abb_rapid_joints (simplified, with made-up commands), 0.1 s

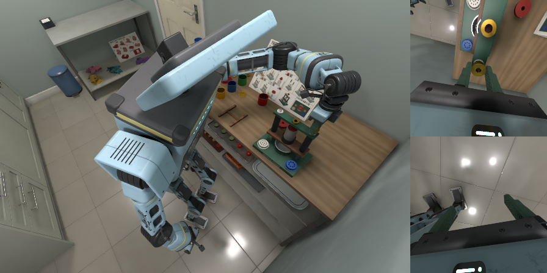R joints 19 23 -73 40 24 -20 52, 118 -300 393, 0 0 -100, -2 -100 0, 110. L joints 111 33 -78 89 -87 104 -150, 518 172 1110, 0 -1 -100, 46 89 0, 30. Torso joints 475. Base. Camera 354 -405 1716, -29 53 -80, 92 39 -8
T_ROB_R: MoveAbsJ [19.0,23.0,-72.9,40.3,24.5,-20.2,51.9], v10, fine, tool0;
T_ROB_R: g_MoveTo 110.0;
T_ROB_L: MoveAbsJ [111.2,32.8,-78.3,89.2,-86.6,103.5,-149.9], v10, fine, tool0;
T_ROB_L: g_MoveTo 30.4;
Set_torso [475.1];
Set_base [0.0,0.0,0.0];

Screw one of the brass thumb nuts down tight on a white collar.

T_ROB_R: MoveAbsJ [19.0,23.1,-72.8,40.5,24.3,-20.3,52.0], v10, fine, tool0;
T_ROB_L: MoveAbsJ [110.8,32.9,-77.8,89.2,-86.9,103.8,-165.1], v20, fine, tool0;
T_ROB_L: g_MoveTo 0.2;
Set_base [-0.2,0.1,0.0];
